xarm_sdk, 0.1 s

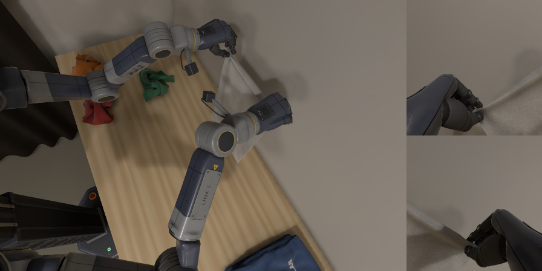R 738 -119 486, 64 4 -77, 76 5 64, 1, tips 18 36 125, 22 53 126, 3 51 127, -12 47 122, -28 49 109. L 735 120 487, 64 -3 -77, -77 3 -64, 2, tips 15 -35 125, 22 -52 126, 3 -51 127, -13 -46 122, -27 -49 110. Base. Camera 388 -263 950, 27 32 -91, 88 -46 10
right.set_servo_cartesian([737.7, -119.0, 486.3, 140.0, 0.0, 93.5])
right.set_gripper_position(6)
right.move_thumb(17.5, 36.3, 124.7)
right.move_index(21.6, 53.1, 126.5)
right.move_middle(3.1, 50.8, 126.9)
right.move_ring(-12.4, 46.8, 122.0)
right.move_little(-28.0, 48.8, 109.0)
left.set_servo_cartesian([735.0, 120.0, 486.7, -140.0, 0.1, -92.5])
left.set_gripper_position(17)
left.move_thumb(15.5, -34.6, 125.3)
left.move_index(22.1, -52.1, 126.1)
left.move_middle(3.2, -50.9, 126.6)
left.move_ring(-12.6, -46.5, 122.0)
left.move_little(-27.1, -49.0, 109.6)
base.move(0.0, 0.0, 0.0)

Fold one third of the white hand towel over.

right.set_servo_cartesian([737.6, -119.1, 486.4, 140.0, 0.0, 93.5])
right.set_gripper_position(0)
right.move_thumb(16.2, 49.5, 120.6)
right.move_index(20.3, 43.4, 123.3)
right.move_middle(4.3, 45.3, 124.0)
right.move_ring(-12.4, 47.5, 121.9)
right.move_little(-27.8, 49.1, 109.3)
left.set_servo_cartesian([735.0, 120.1, 486.9, -140.0, 0.1, -92.5])
left.set_gripper_position(0)
left.move_thumb(16.4, -49.7, 120.7)
left.move_index(20.4, -41.8, 122.3)
left.move_middle(3.9, -45.8, 123.9)
left.move_ring(-12.6, -46.4, 122.0)
left.move_little(-27.0, -49.0, 109.6)
